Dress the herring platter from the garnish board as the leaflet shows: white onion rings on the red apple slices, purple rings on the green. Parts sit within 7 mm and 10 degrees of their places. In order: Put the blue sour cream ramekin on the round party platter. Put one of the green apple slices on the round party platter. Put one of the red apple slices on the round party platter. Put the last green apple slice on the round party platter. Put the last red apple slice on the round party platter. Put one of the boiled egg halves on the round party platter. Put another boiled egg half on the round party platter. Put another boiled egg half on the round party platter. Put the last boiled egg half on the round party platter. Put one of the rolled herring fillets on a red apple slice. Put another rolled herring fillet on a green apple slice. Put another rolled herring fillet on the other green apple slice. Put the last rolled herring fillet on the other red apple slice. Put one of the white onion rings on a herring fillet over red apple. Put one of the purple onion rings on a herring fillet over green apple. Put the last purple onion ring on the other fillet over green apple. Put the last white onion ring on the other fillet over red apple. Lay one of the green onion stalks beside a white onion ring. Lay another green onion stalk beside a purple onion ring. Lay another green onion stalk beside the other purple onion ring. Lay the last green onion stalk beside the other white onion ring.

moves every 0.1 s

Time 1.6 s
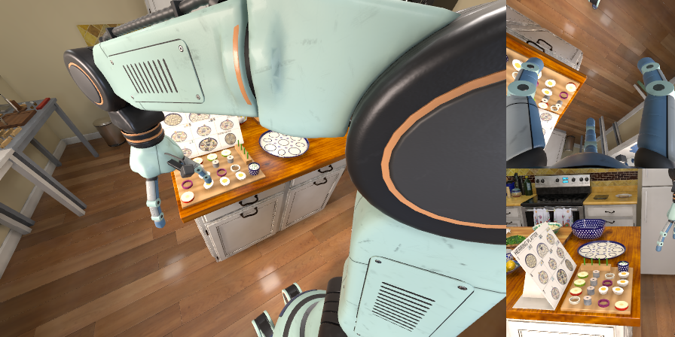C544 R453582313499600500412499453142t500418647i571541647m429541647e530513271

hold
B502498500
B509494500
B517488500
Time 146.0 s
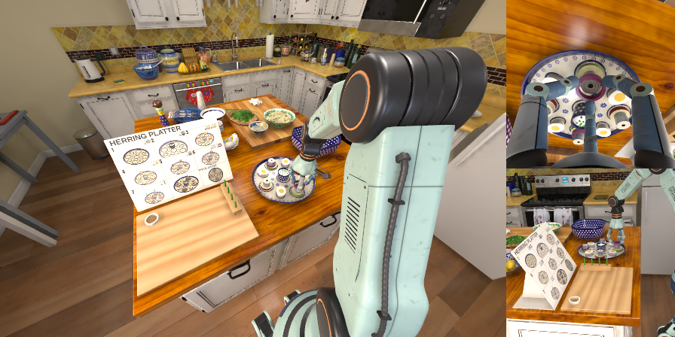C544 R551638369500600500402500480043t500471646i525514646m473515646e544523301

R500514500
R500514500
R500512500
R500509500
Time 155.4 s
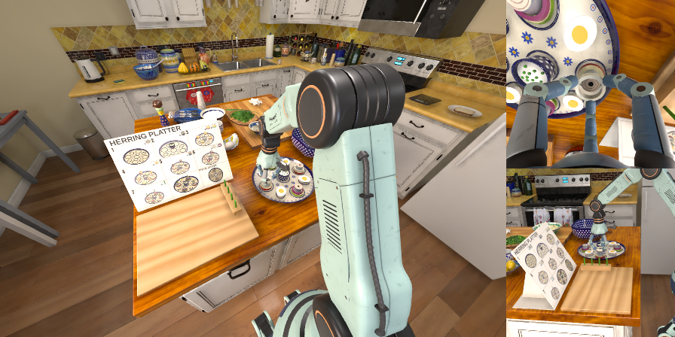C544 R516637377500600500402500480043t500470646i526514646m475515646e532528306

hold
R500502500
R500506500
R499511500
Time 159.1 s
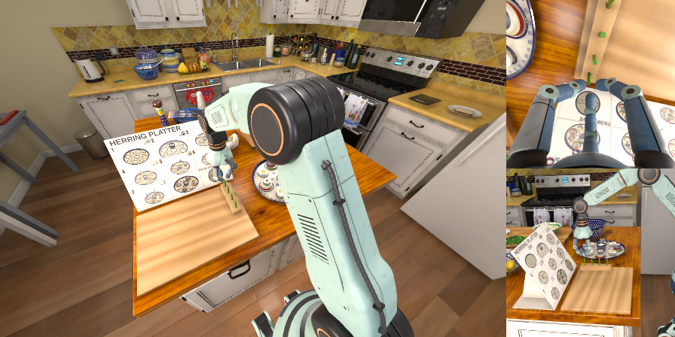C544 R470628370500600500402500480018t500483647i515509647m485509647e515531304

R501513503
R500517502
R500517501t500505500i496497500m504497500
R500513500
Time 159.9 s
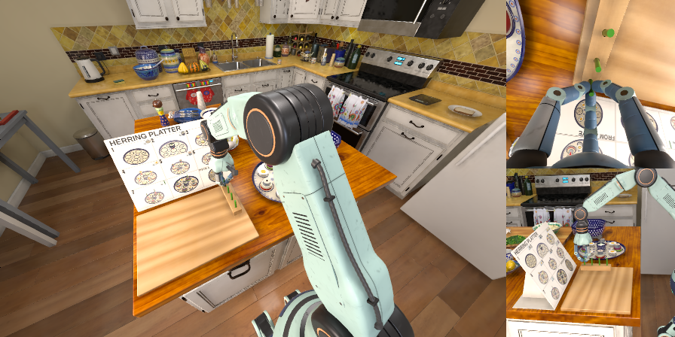C544 R470636371500600500402500480004t500491648i509505648m490506647e513534307

Rt500503498i495497497m505497497
Rt500506496i490494494m509494494
Rt500508495i489493493m510494493
R500499500
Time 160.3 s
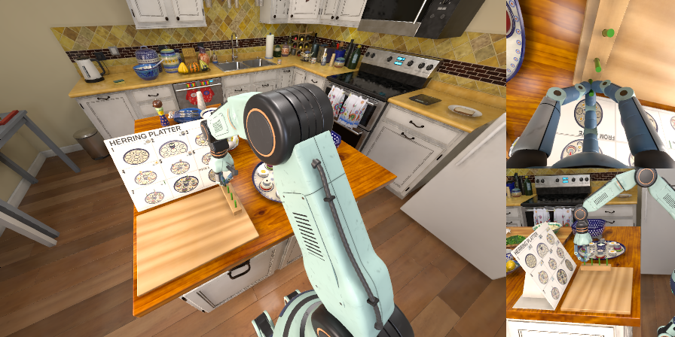C544 R470636371500600500402500480003t500492647i509504647m491505647e513534307

R500493500i490495494
R500485500
R502476500
R505470502
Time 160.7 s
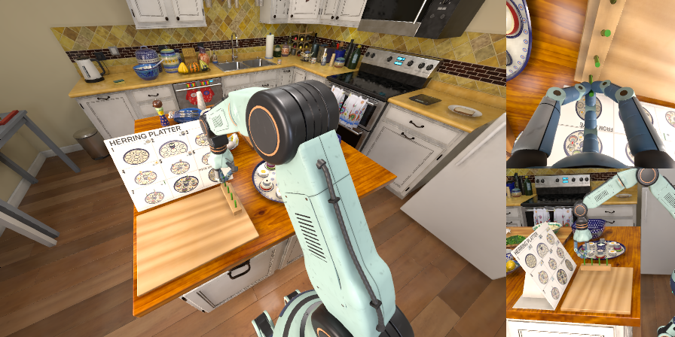C544 R470630371500600500402500480002t500492646i508505647m491505646e515532305

R518468507
R531471511
R539478514
R544485516
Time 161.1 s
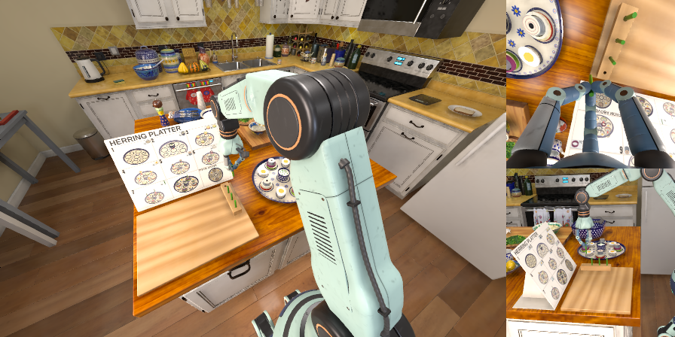C544 R482618375499600500402500480002t500492646i508505647m491505646e522528302

R546492517
R547495517
R547498517
R546500517
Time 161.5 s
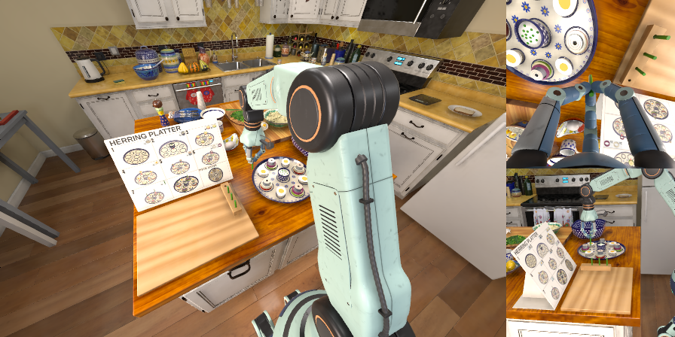C544 R503615383499600500402499480002t500492646i508505647m491505646e529527304

R546502517
R546503516
R547504516
R547506517
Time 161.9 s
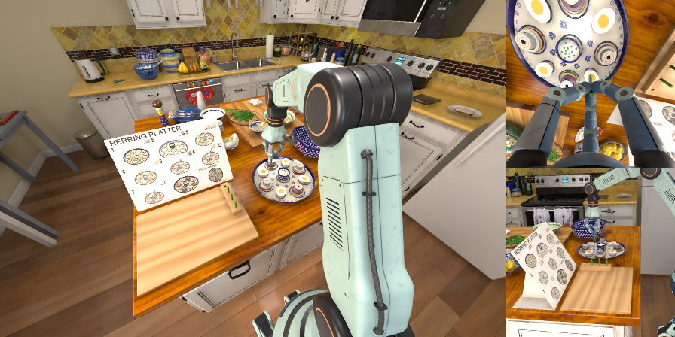C544 R523616390499600500402499480002t500492646i508505647m491505646e536528308

R546507517
R545508517
R546510517
R545511516
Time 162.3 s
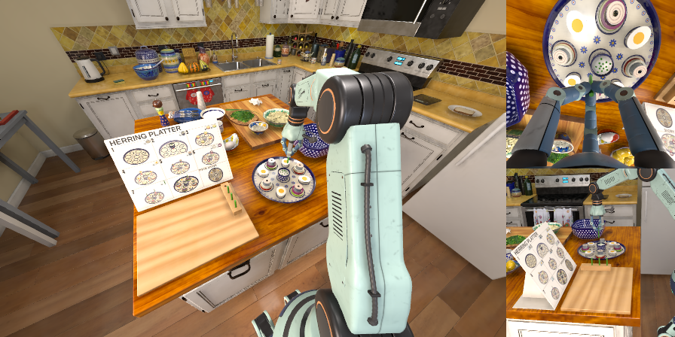C544 R544620397500600500402500480002t500492646i508505647m491505646e543532314

R538511514
R529511511
R520511507
R512509504
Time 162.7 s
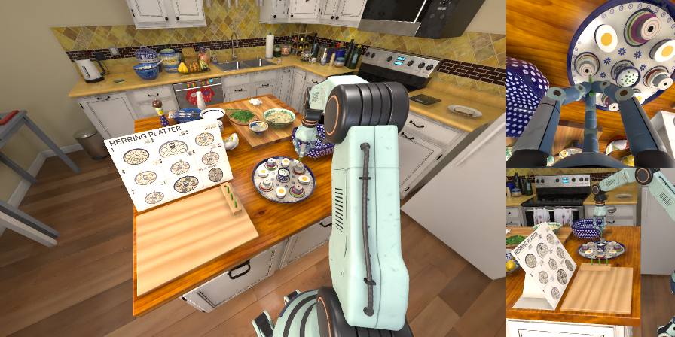C544 R558625402500600500402500480002t500492646i508505647m491505646e548537320

R506506502
hold
hold
hold
R499501500
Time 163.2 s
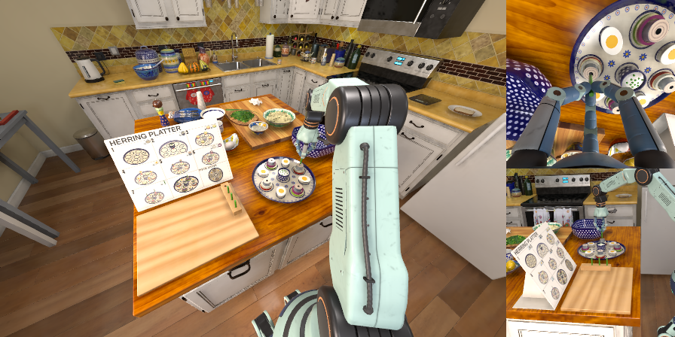C544 R559626403500600500402500480002t500492646i508505647m491505646e549538320

R500503499
R500505499
R500505499
R500506500
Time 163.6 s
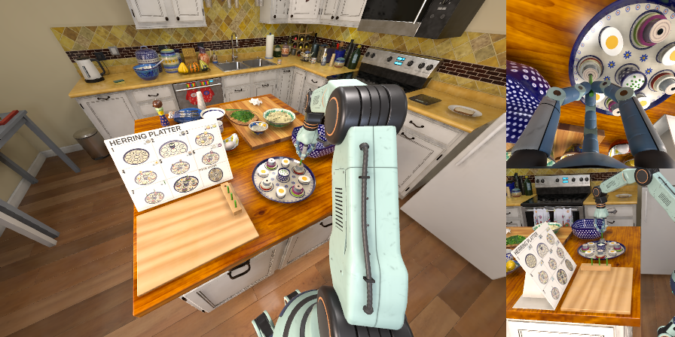C544 R559628403500600500402500480002t500492646i508505647m491505646e549538321

R500506500
R500506500
R500506500
R500505500
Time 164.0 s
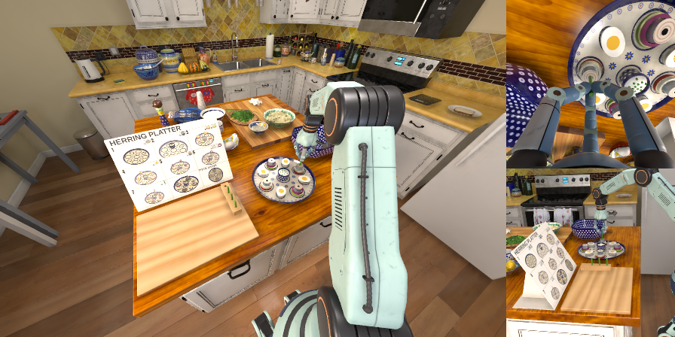C544 R559631403500600500402500480002t500492646i508505647m491505646e549539321

R500505500
R500506500
R500506500
R500505500
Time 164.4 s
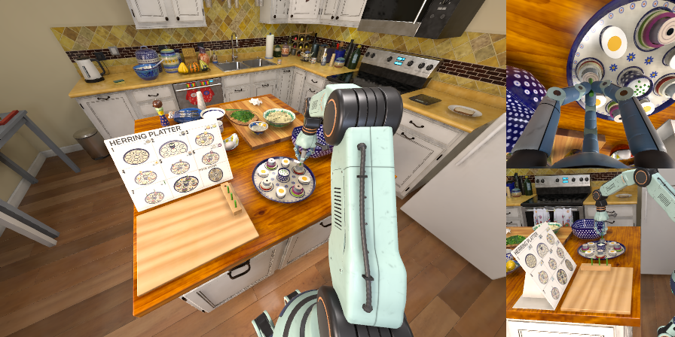C544 R559633403500600500402500480002t500492646i508505647m491505646e549539322

R500505500
R500504500
R500503500
hold
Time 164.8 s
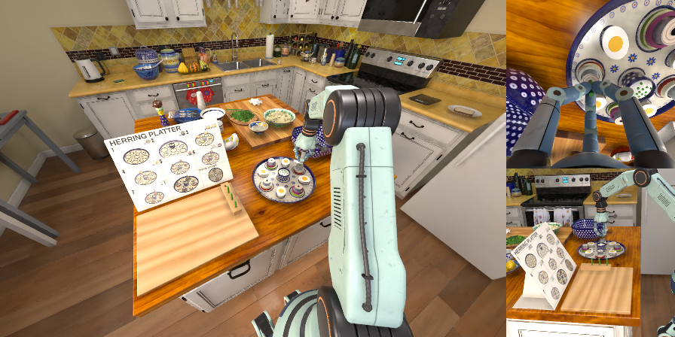C544 R559635403500600500402500480002t500492646i508505647m491505646e549540322

hold
Rt500506497i491494494m508495495
Rt500503499i496497498m504498498
Rt500499500i501500500m499500500
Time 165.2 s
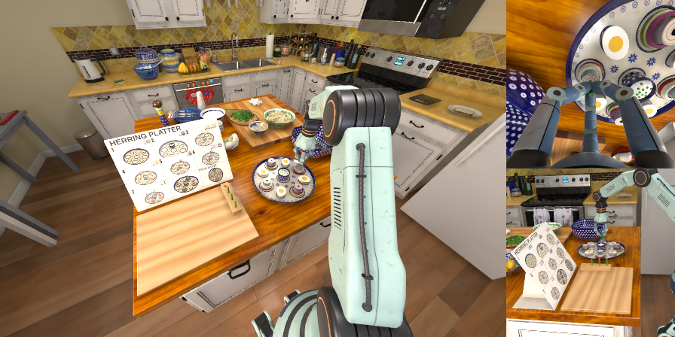C544 R559635403500600500402500480003t500492647i509504647m491505646e549540322

Rt500498500i502502500m498501500
Rt500496500i504502500m496502500
Rt500493500i505503500m495504500
Rm497502500
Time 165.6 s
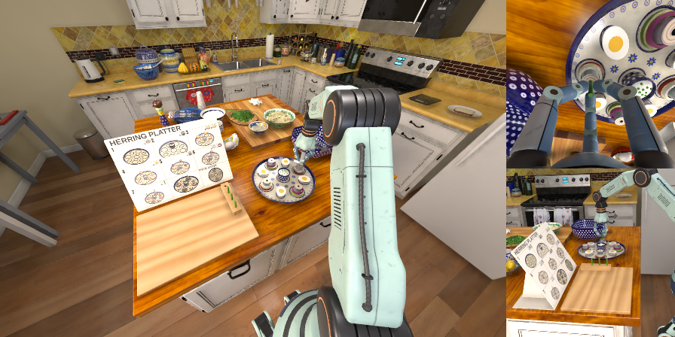C544 R559635403500600500402500480012t500487647i512507647m487507646e549540322

Ri502502500
hold
R500495500
R500487500
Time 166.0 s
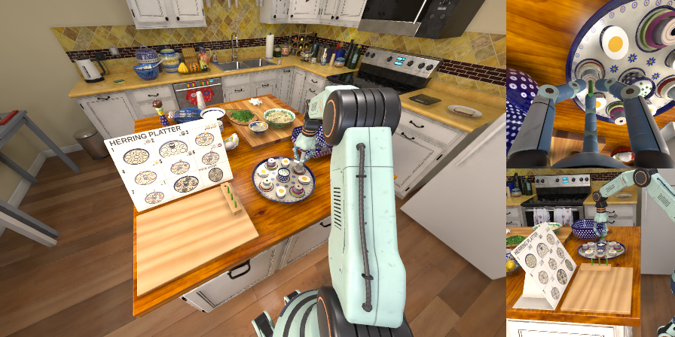C544 R559634403500600500402500480017t500483647i514508647m486508646e549540322

R497477499
R492470496m499500500
R480470490
R466473484
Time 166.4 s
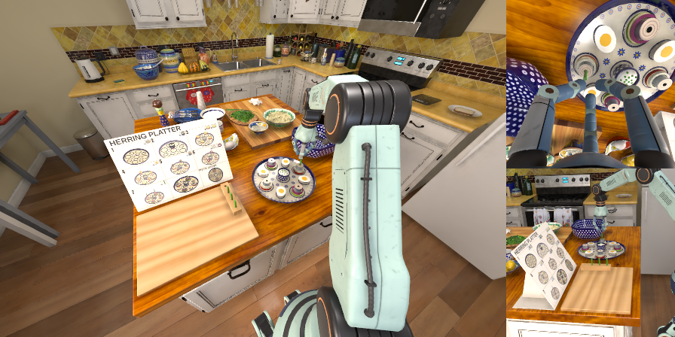C544 R555623400500600501402500480017t500483647i514508647m485508646e547535317

R456480480
R452487477
R453494477
R453497477
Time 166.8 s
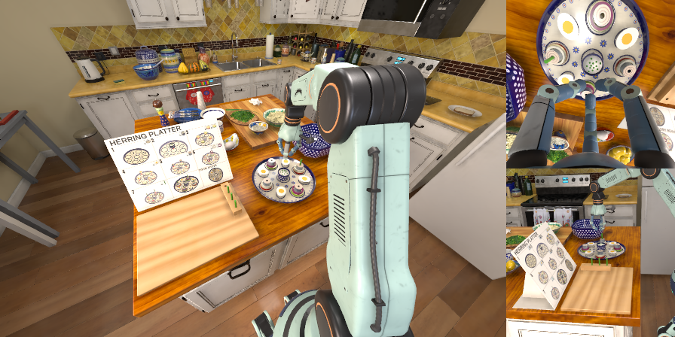C544 R537617392500600501402501480018t500483647i514509647m485508646e539527308

R452499477
R452501477
R452503477
R452505477
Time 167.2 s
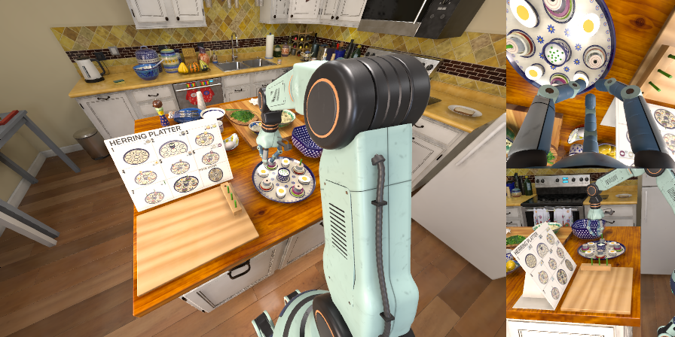C544 R513617380501600501402501480018t500483647i514509647m485508646e533524301

R453507477
R452508477
R452509477
R453511477
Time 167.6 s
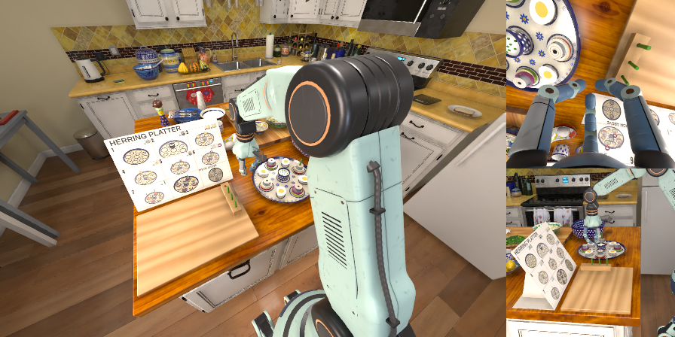C544 R492620370501600500402501480018t500483647i514509647m485508646e526524298

R459512480
R466512484
R477512489
R486511493
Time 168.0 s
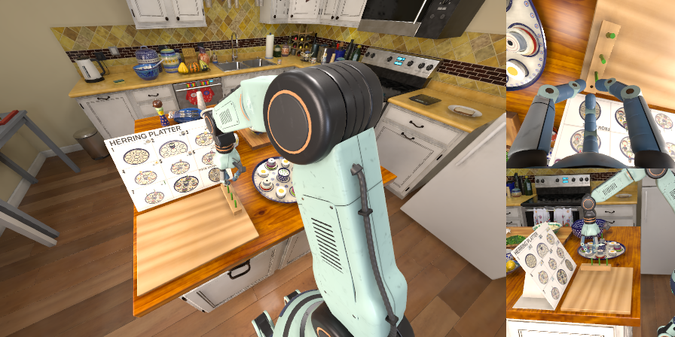C544 R477626363501600500402501480018t500483647i514509647m485508646e520525298

R493507497
R498502499
hold
R500500500
hold
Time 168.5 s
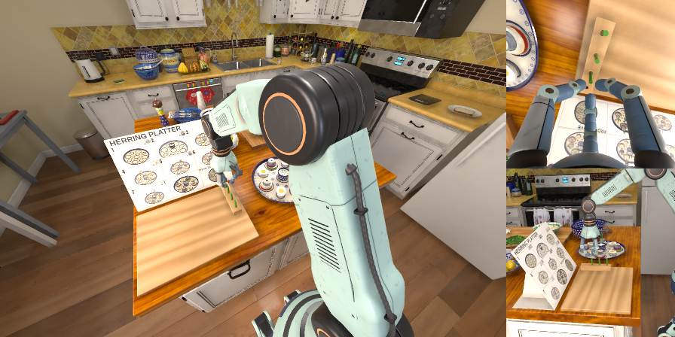C544 R475627362500600500402500480018t500483647i514509647m485508646e519526298

R500505500
R500511500
R500516500
R500518500t500503500i498498500m502499500
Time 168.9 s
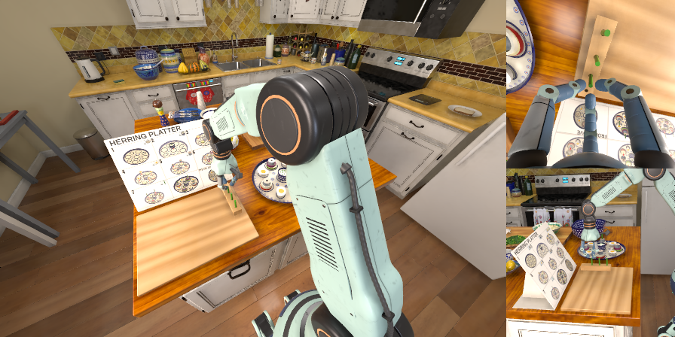C544 R475632362500600500402500480018t500483647i514509647m485508646e518527299

R500514500t500506500i496497500m504498500
R500509500i495497500m504498500
R500505500t500506500i495497500m504498500
Rt500506500i495497500m504498500
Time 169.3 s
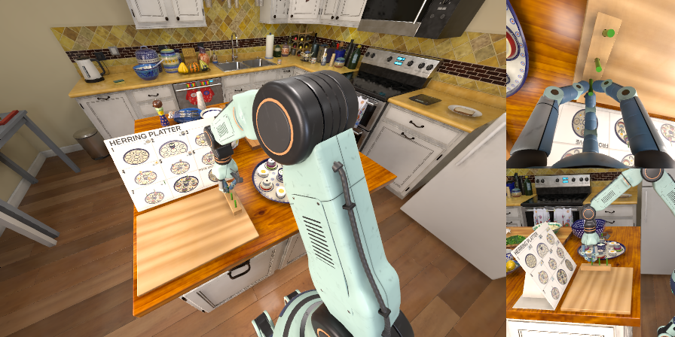C544 R474636362500600500402500480007t500490647i510505647m489506647e517529301

Rt500506500i495497500m504498500
Rt500502498i496498498m503498498
Rt500505496i492496494m507496495
Rt500508495i489494492m511494493
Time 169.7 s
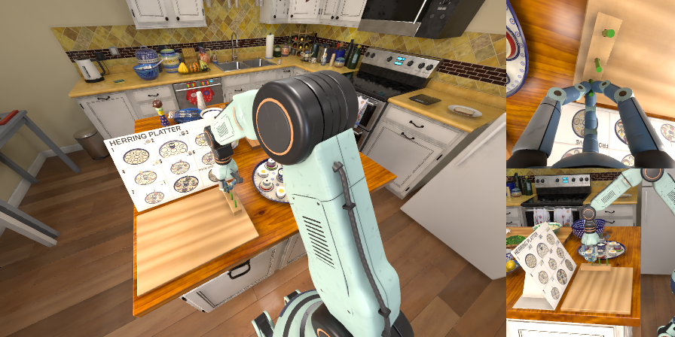C544 R474636362500600500402500480004t500491647i508505648m490506647e517529301

Rt500508496i490494494m510495494
R500495500
R500488500
R501479501
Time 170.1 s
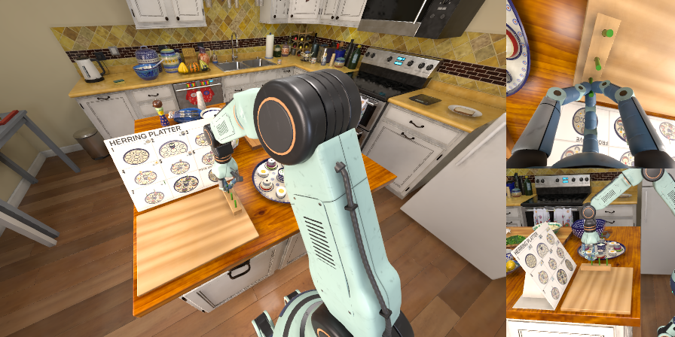C544 R475634362500600500402500480002t500492646i508504647m490505646e518528300

R503472503
R511470511
R521473521
R528478529
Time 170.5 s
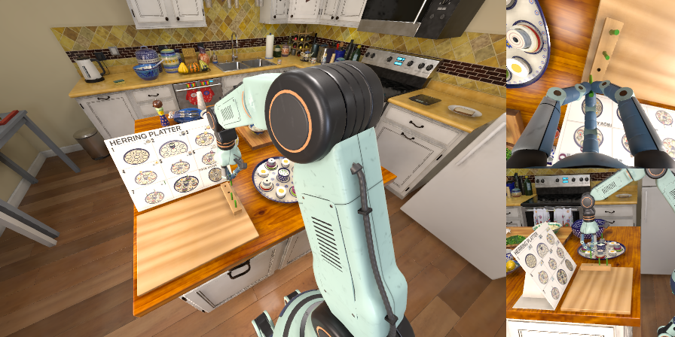C544 R478623365500600500402500480002t500492646i508504647m491505646e522525298

R532486533
R534491534
R534495534
R534498534
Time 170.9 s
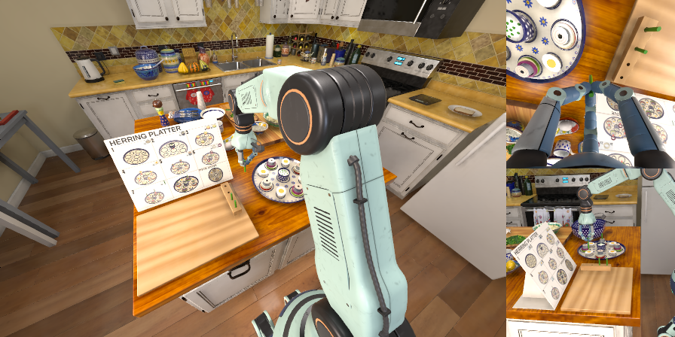C544 R494617381499600500402499480002t500492646i508504647m491505646e526528305

R534500535
R533502534
R534504534
R533506534
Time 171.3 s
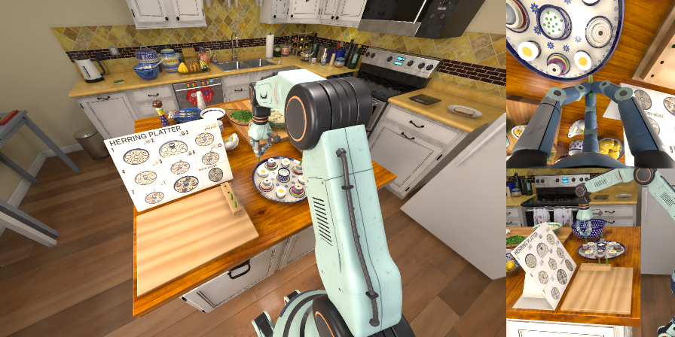C544 R510617397500600500402500480002t500492646i508504647m491505646e530535315

R533510533
R529513528
R523515523
R515514515
